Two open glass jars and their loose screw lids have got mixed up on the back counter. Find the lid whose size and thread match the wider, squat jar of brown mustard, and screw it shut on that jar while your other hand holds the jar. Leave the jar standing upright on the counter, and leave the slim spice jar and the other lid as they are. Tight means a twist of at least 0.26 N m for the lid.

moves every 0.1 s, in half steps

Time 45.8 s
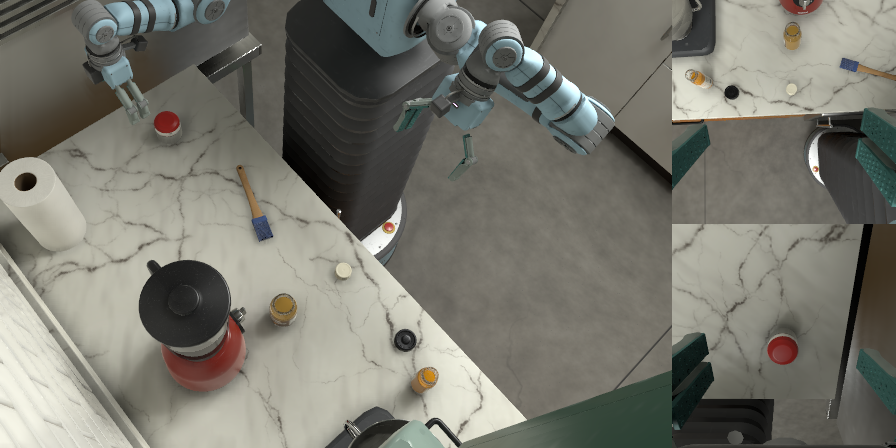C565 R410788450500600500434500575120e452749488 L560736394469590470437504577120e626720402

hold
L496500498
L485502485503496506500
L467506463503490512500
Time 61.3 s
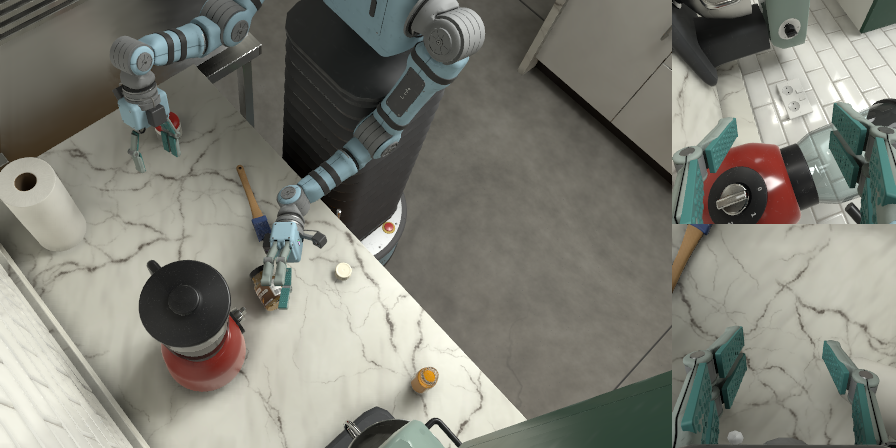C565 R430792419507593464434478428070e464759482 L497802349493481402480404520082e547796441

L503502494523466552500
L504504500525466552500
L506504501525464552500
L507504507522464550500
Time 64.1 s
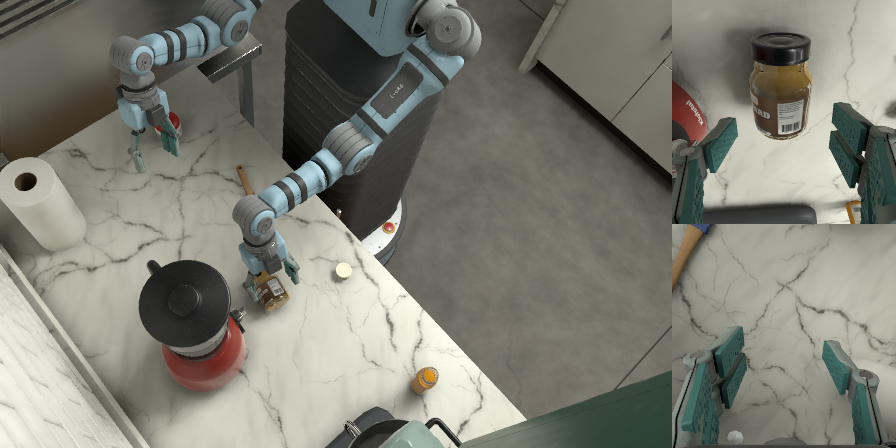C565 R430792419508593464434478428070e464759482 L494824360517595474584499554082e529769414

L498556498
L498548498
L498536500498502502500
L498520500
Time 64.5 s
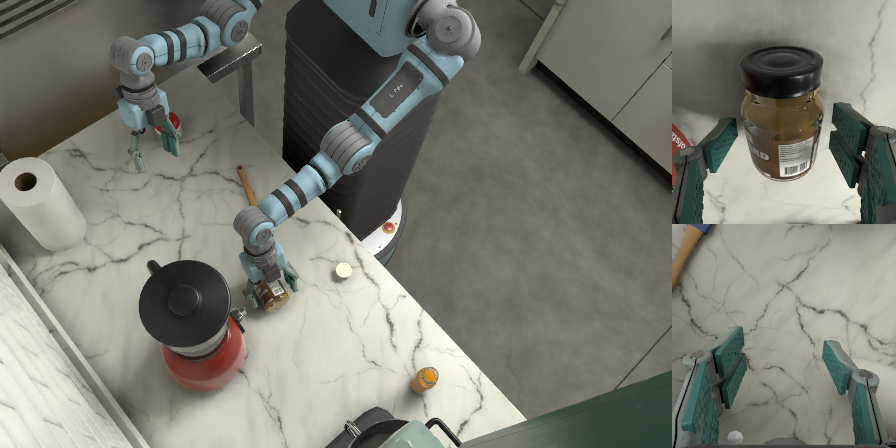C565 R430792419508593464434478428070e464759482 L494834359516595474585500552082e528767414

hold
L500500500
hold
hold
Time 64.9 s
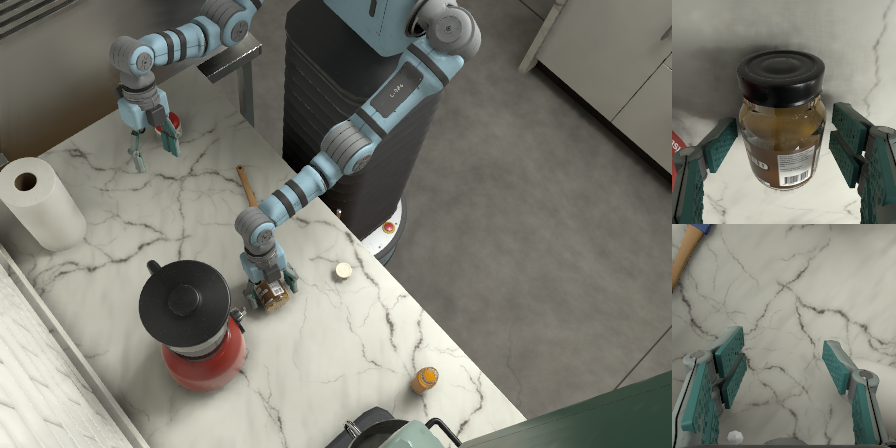C565 R430792419508593464434478428070e464759482 L494835359516595474586500552082e529767414

L500500500500500500460
L500500500500500500460
L500498500500500500460
L500498500500500500460
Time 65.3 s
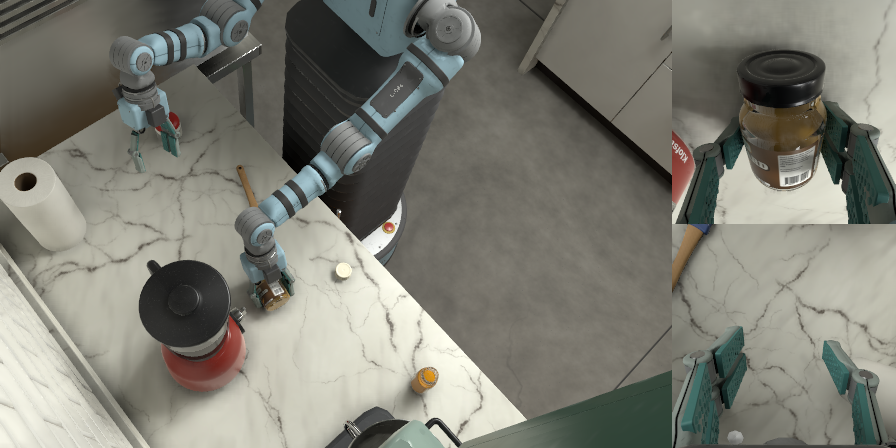C565 R430792419508593464434478428070e464759482 L494835359516595474586500552058e529767414

L500500500500500500460
L500500500500500500490
L500500502500500500490
L500500502500500500490
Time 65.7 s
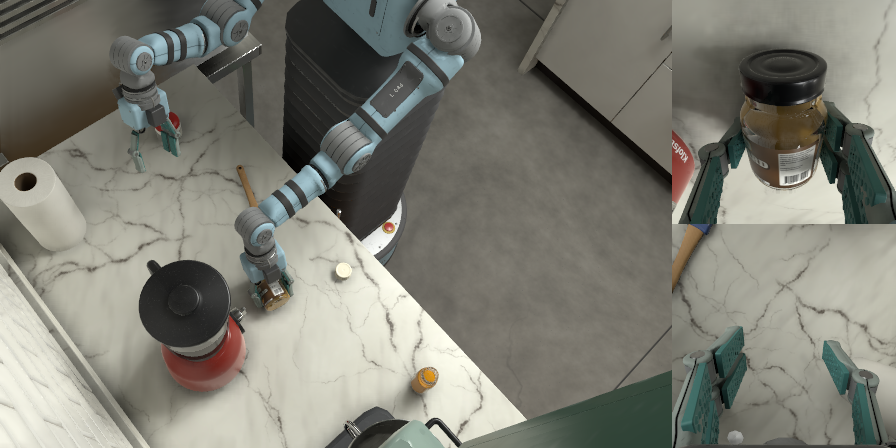C565 R430792419508593464434478428070e464759482 L494835359516595474586500552058e528767413

L500496500
L500476500
L498452498
L498444502503496508500
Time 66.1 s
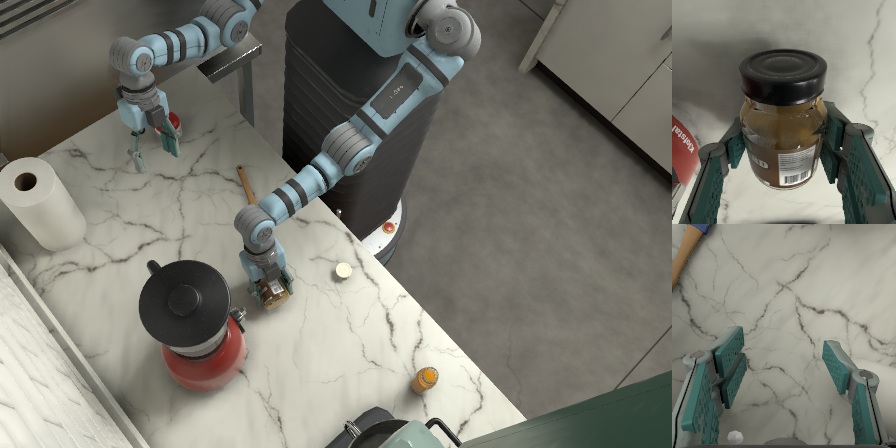C565 R430793418508593464434478428070e464758482 L493830359515595474586500551058e529769414

L497450506505492516500
L495472506510486523500
L493494507512484527500
L491502507513484531500
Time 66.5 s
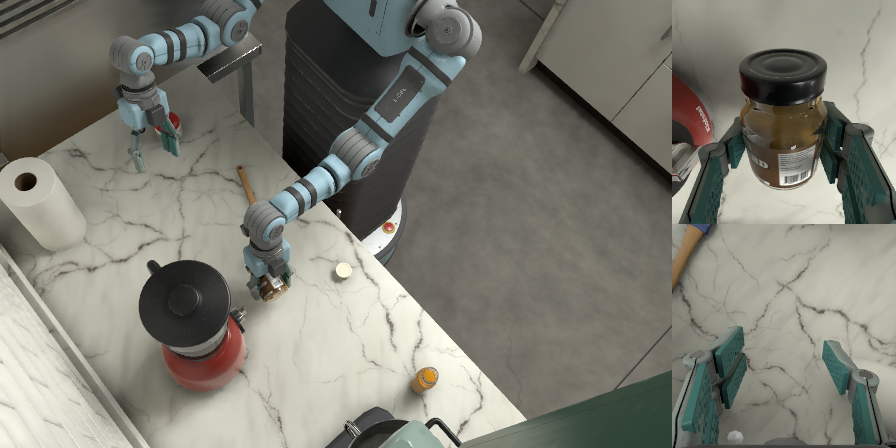C565 R430792419508593464434478428070e464758482 L492824361502598481580510559058e534773413

L491502507513484531500
L487498511515486533500
R502500502500498500500 L485496513515486533500
R512502499498492502500 L485494515513486533500
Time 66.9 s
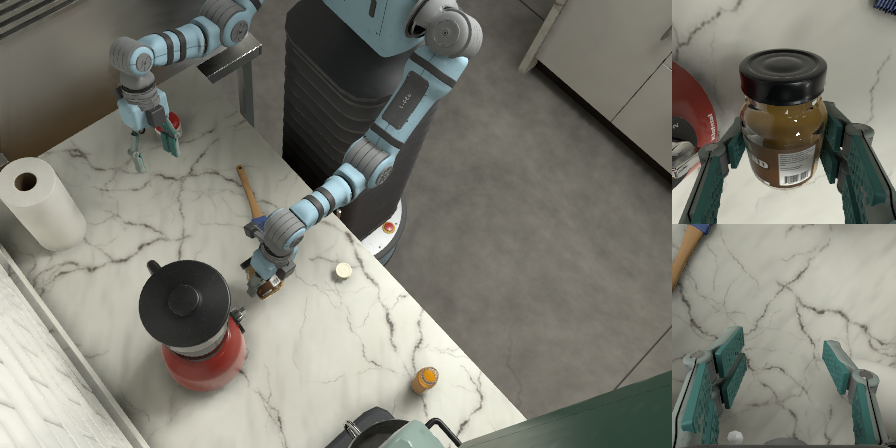C565 R430793418508593464434478428070e464758482 L489825363481598489569521569058e541777412

R524504496498486504500 L482494520513486533500
R535506489497480506500 L476494524511486533500
R541508482497474506500 L472496528511486535500
R538506481495472506500 L471496533509486535500
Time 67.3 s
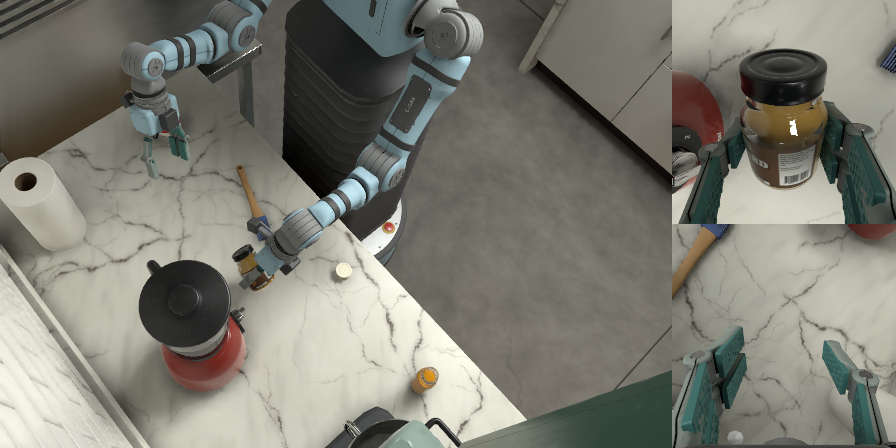C565 R437794416509593463446474420070e468761480 L484824368458591494555530578058e549784414

R535504483494472505500 L469498535509484533500
R531502485494470505500 L465500539509482533500
R523500488494470505500 L461500541509482533500
R517498490494472505500 L460498546509482533500
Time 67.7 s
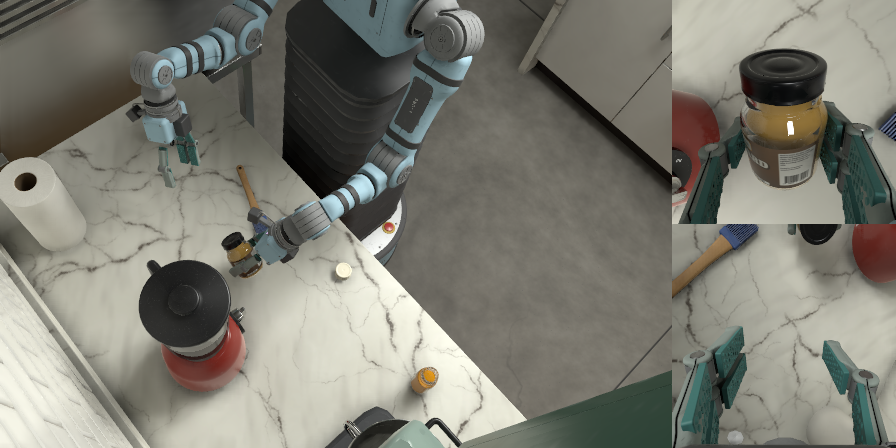C565 R443795412514592462466469411070e471762479 L477824375439579493537536586058e554791421

R515498493494470505500 L456498552509482533500
R516498497494470505500 L455500556507482534500
R514498497495470506500 L453500558507482534500
R514498497495470506500 L453498558505484530500
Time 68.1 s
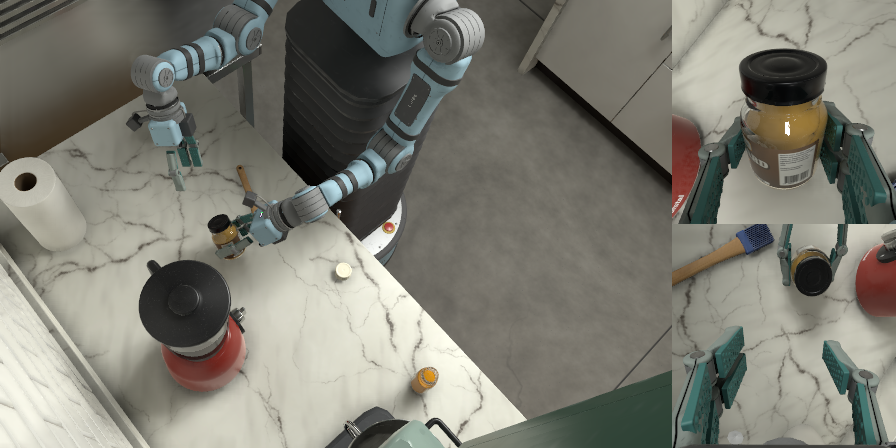C565 R447794411519591462488464407070e471760478 L467825387423563487516538591058e556797434

R516502495494472505500 L457496554504486526500
R517510490494472505500 L462496547502488520500
R517520486494474505500 L471496537501492516500
R519530484496480504500 L486498521
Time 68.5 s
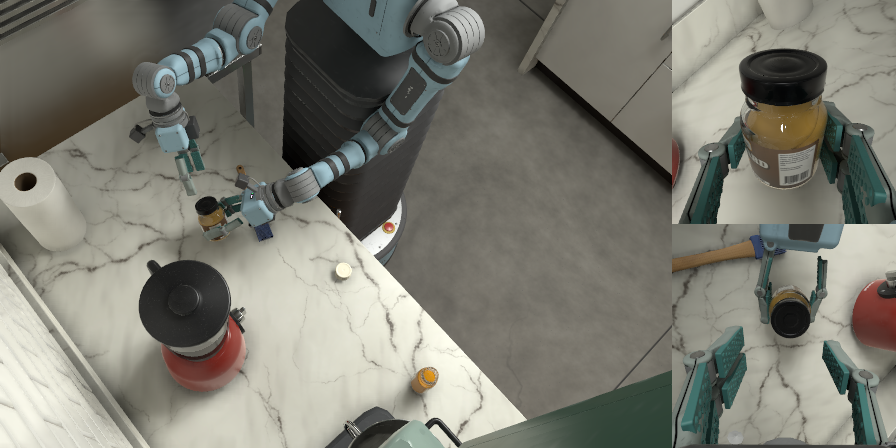C565 R450797409523590463509461408070e471759477 L459825396416551481502538593058e553799446

R519540482496486502500
R518546480
R514546479 L500498500
R511540483500500500500
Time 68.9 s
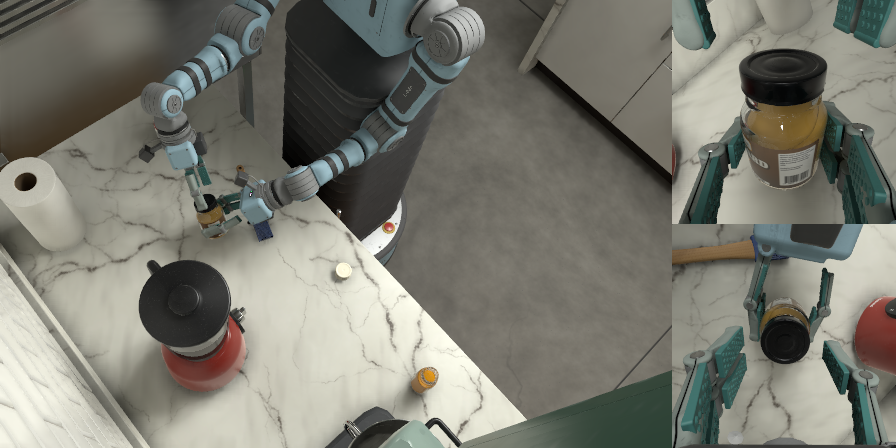C565 R454806405525590464515460410070e472758476 L458825397415550481501537593058e553799447

R507530489 L500498502
R504516496
R502504498
hold
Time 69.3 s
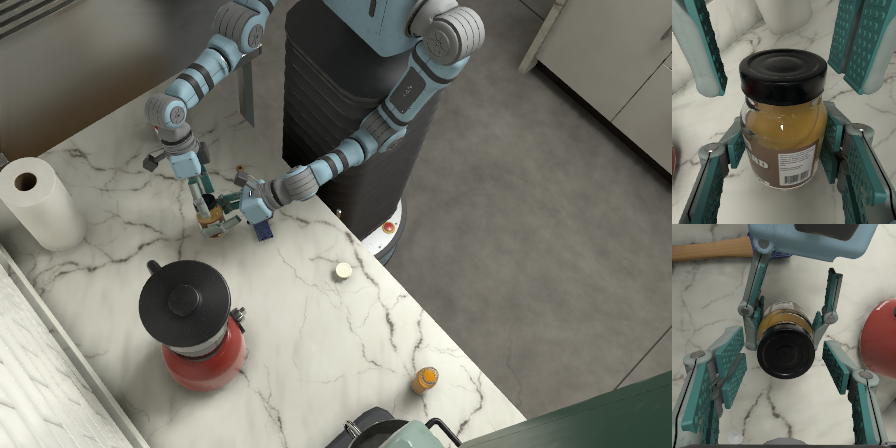C565 R455811403525590464515460410070e472755475 L458825397415550481501537593058e553799447

hold
R500500500500500502460
R500500500500500500460
R500498500500500500460
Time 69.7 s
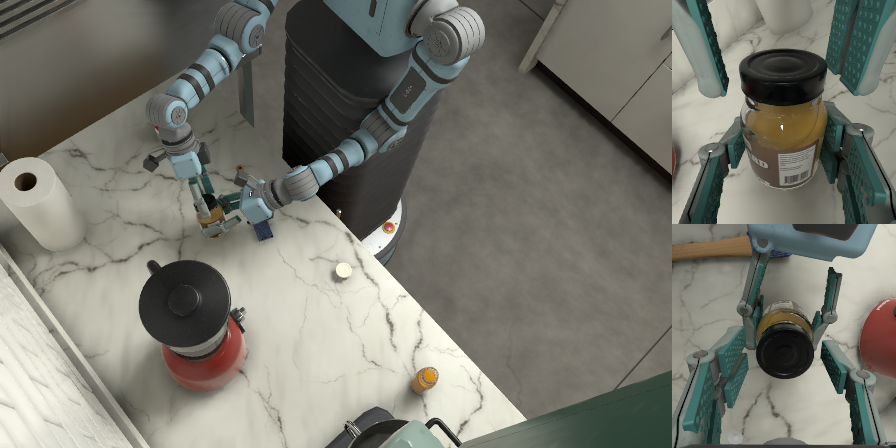C565 R455811403525590464515460410061e472755475 L458825397415550481501537593058e553799447

R500498502500502500460
R500500502500500500460
R500500502500500500490
R500500502500500500490
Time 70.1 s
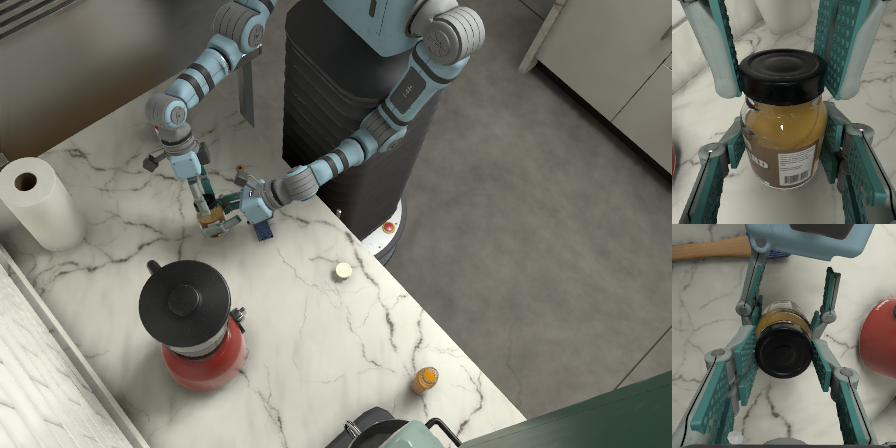C565 R455811403525590464515459410049e472755475 L458825397415550481501537593058e553799447

R500500502500500500490
R500500502502504500500
R500500502505522494500
R502500500513542483500
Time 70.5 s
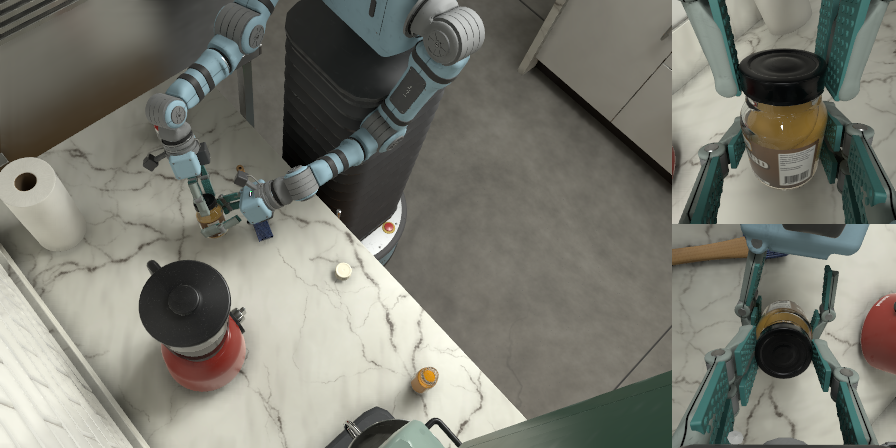C565 R455811403525590463508461408049e472756475 L458825397415550481502538593058e553799447

R502500500520568472500
R500500500525590464500
R500500502527596462500
R500500502527598462500
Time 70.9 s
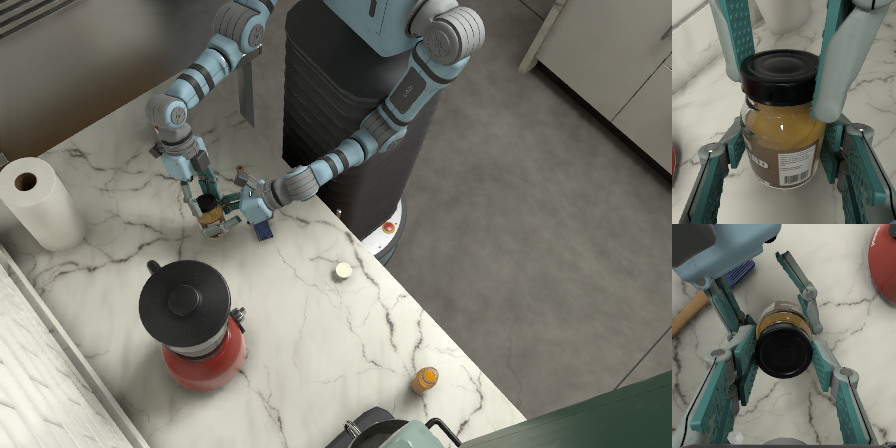C565 R455811403525590464447481417049e472755475 L458825397415550481502537593058e553799447

R500500500527602460500
R500500500527600460500
R500500500527598462500
R500500500527598462500
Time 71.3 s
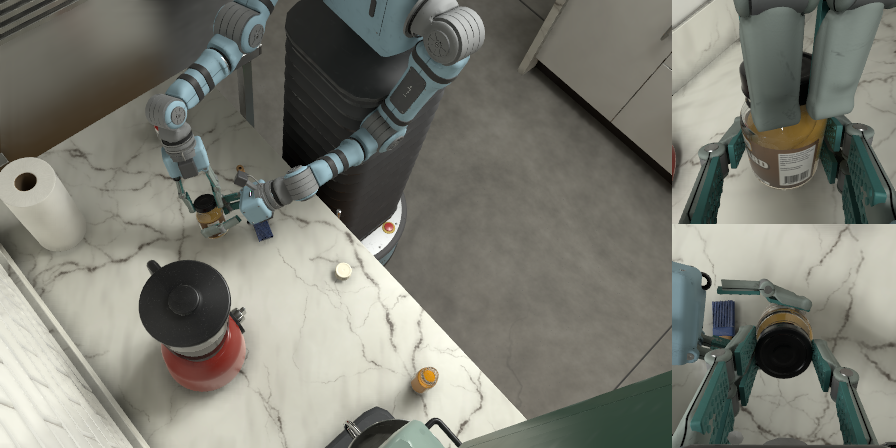C565 R455811403525590464404517476049e472755475 L458825397415550481501537593058e553799447

R500500500527600462500
R500500500527602460500 L502498502500498500500
R500500500527600462500
R500500500527600462500
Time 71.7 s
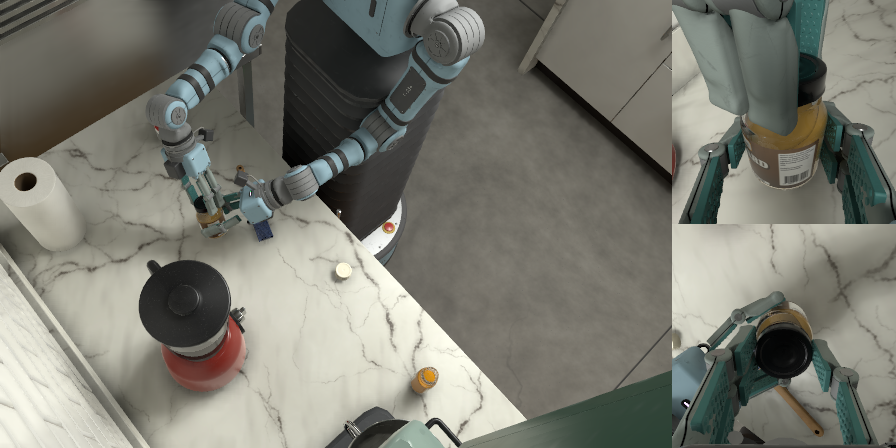C565 R455811403525590464424541550049e472755475 L458825397415550481501538593058e553799447

R500500498527598462500
R500500498527600462500 L502498500
R498500500527600462500
R500500500527600462500
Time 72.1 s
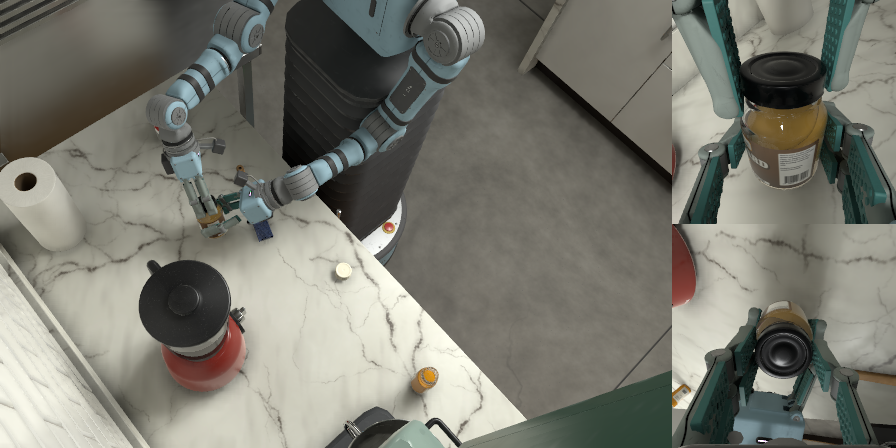C565 R455811403525590464492539592049e472755475 L458825397415550481501537593058e553799447

R498500500527598462500
R500500500527598462500
R498500500525590466500
R500500500521578470500
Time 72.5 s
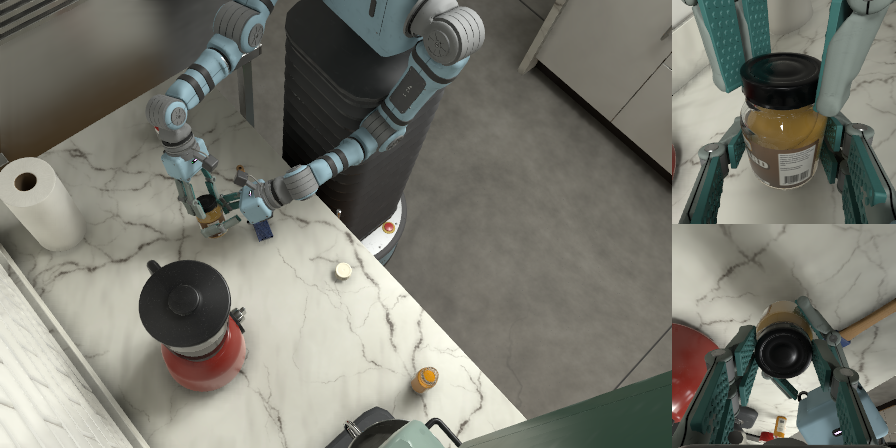C565 R455811403525590464562514578049e472754475 L458825397416550481501537593058e553799447

R498500500518564476500
R498500500514552481500
R498500502511540485500
R500500502509532489500
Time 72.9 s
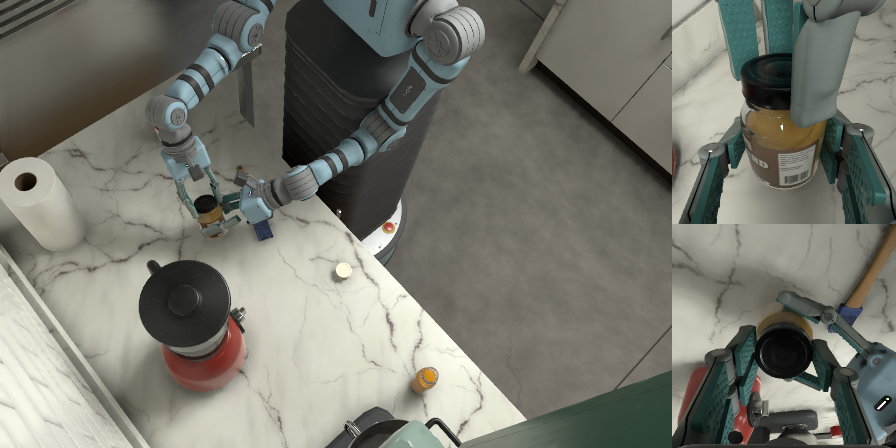C565 R455811403526590464588494548049e472754475 L458825397416550481502537593058e553799447

R500500500507526491500
R500500500505520494500
R498500500504512498500
R500500500498496502500 L502498500500500500500
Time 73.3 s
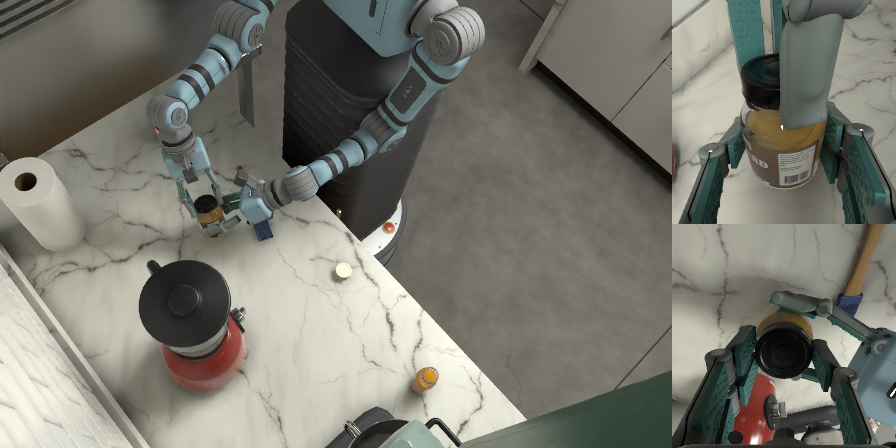C565 R455811403525590464593488536049e472754475 L458825397416550482502537593058e553799447

R500500500498494502500
R500500502
R500498502 L500498502
hold
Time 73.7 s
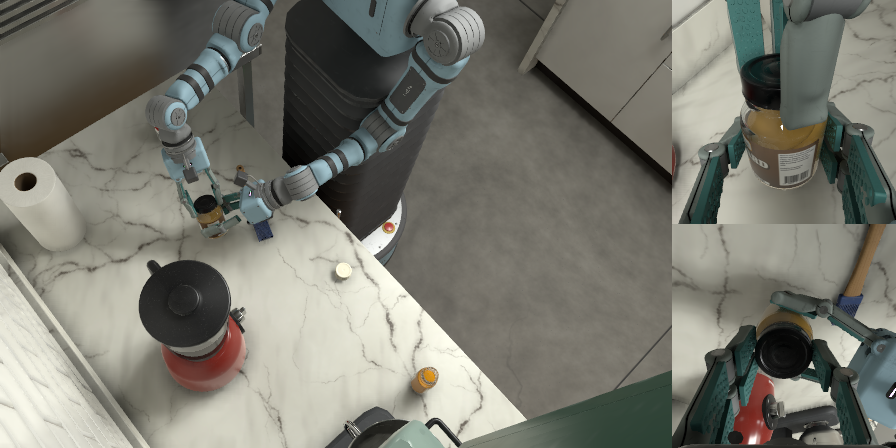C565 R455811402525590464592489538049e472754475 L458825397416550481501538593058e553799447

R502500502500500500500
R502500502502508496500
R500498500503514494500
R500498500504512496500
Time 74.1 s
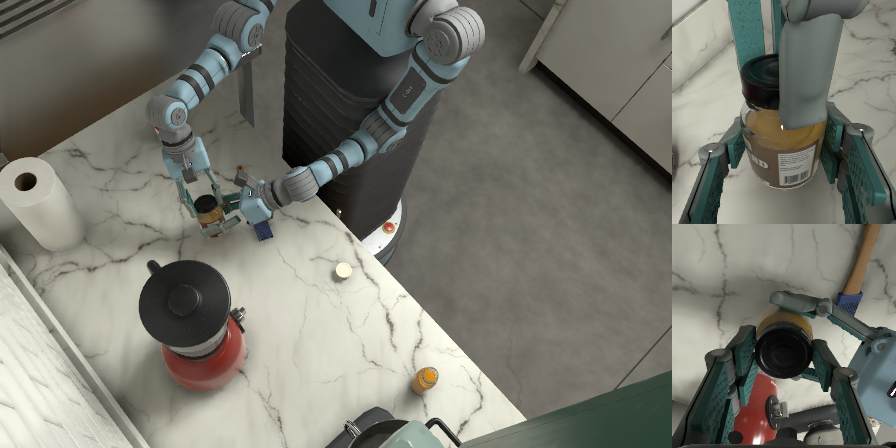C565 R455811403526590464593487533049e472754475 L458825397416551483503537593058e553799446

L500498500498496502500
hold
L502498502498496502500
hold
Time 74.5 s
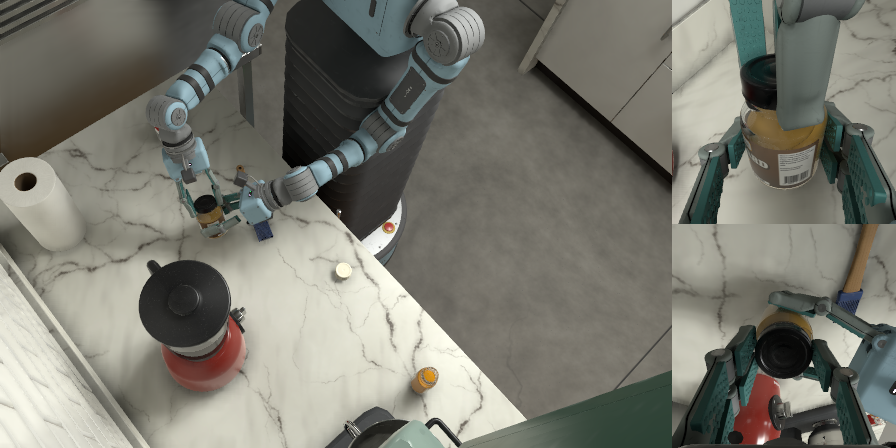C565 R455811403525590464594486532049e472754475 L458825397416551482503537593058e553799447

hold
R500498500500502500519
hold
hold
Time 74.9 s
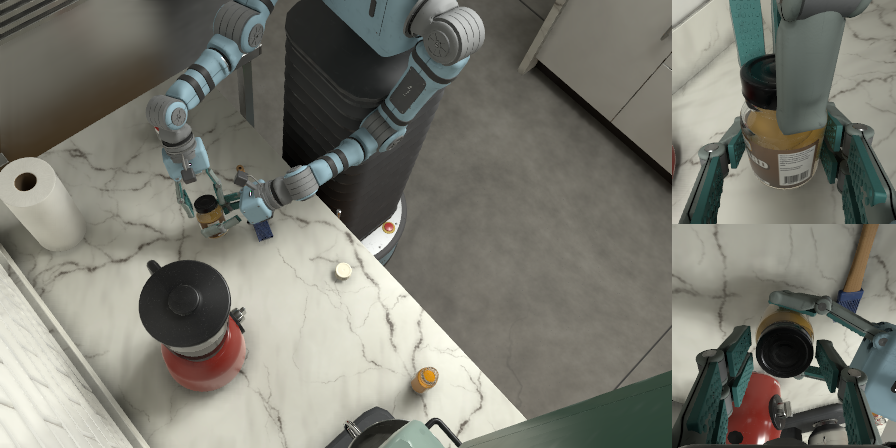C565 R455811402525590464594487532066e472755475 L458825397416550481501538593058e553799447

R502500502502502498500
R499494506
R489472517
R481452534498500496500
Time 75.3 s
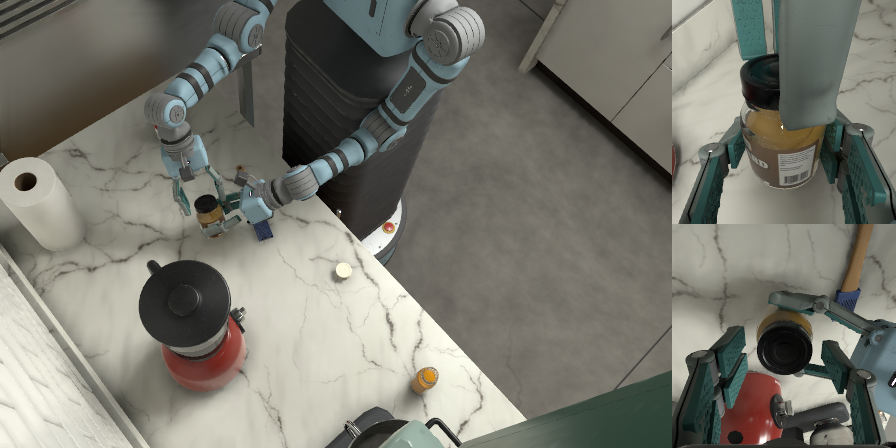C565 R454809404525590464594486531068e472756475 L458825397415550481501538593058e553799447

R469446557495498492500 L500498500500502500500
R460452574493498489500 L506496495502500500500
R461466578493498485500 L522494480506498505500
R464480571495496484500 L541492460509494509500
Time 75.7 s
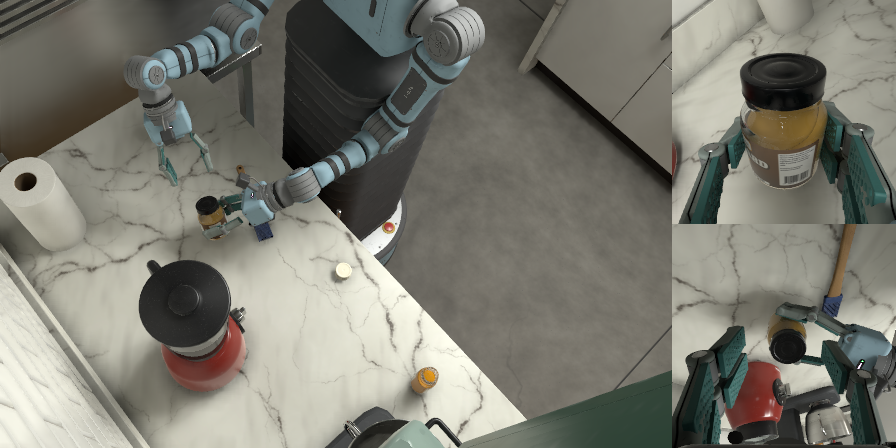C565 R446799417531586459593481532068e467766484 L460824395415549482500535594058e555799445

R473492557495496486500 L555488441513492513500
R481496540497498490500 L566486428515492515500
R494498519 L572488426515492515500
L574490425515490515500
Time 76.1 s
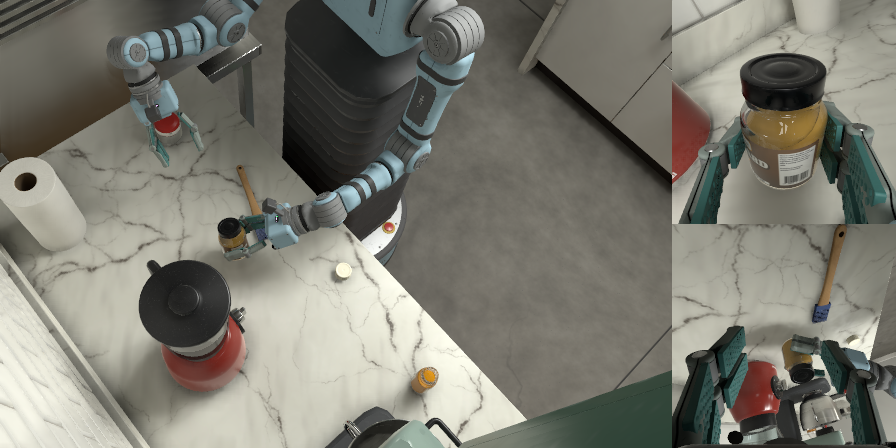C565 R442797426538582457591476534068e462768490 L473822381411542482493524597058e569799433

R502500502 L574490427517490515500
L572488427517492513500
L568484424515490513500
L561484420513486511500
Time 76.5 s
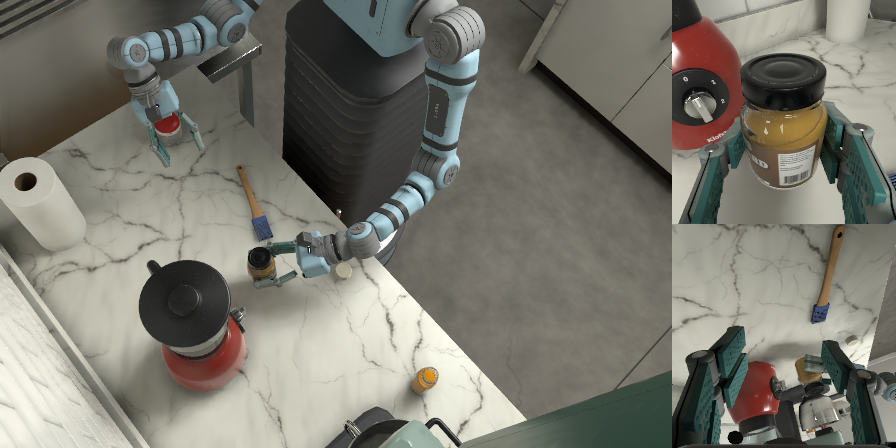C565 R442797426538582458591476534068e462768490 L487820368408536482486512598058e582794421

L559486417513484511500
L552498425511486509500
L532536451506490505500
L514564475504494502500
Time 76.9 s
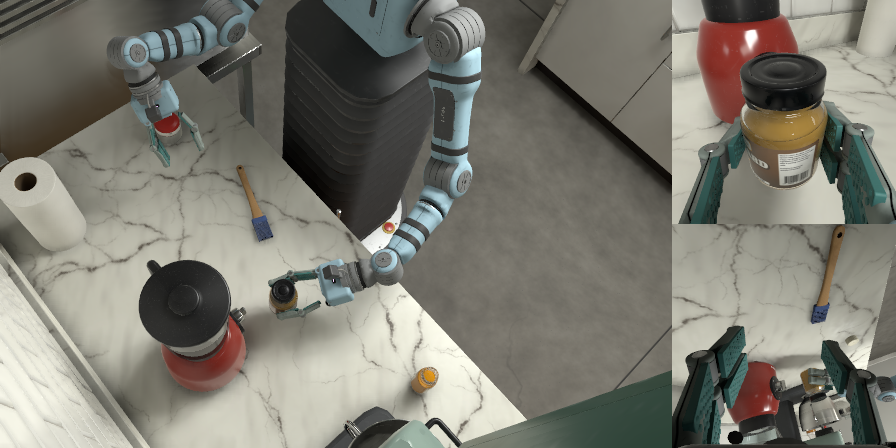C565 R442797426538582458591476534068e462768490 L500821350408531477476501597058e584789413

L503566494502496500500
L498556502
L497538506
L498522504
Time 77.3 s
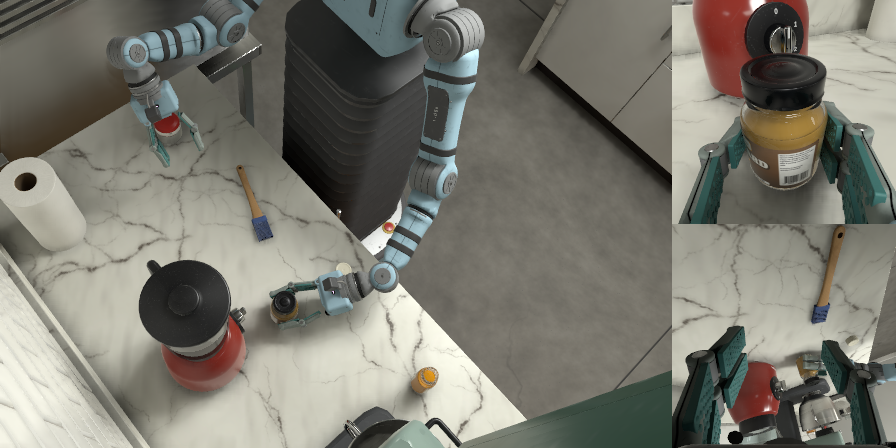C565 R442798426538582458591475534068e462768490 L500833349408530475474500597058e577789412

L500508502
hold
hold
L500500502500500500532
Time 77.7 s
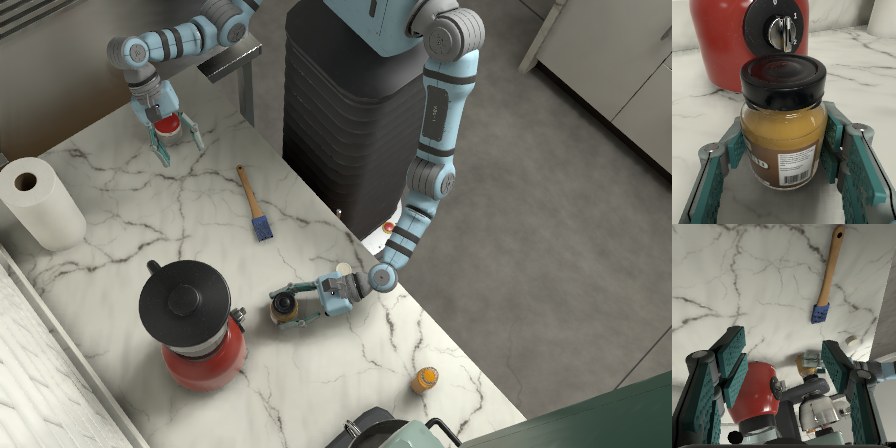C565 R442798426538582458591476534068e462768490 L500834349408531475474500597058e576789412

hold
hold
hold
hold
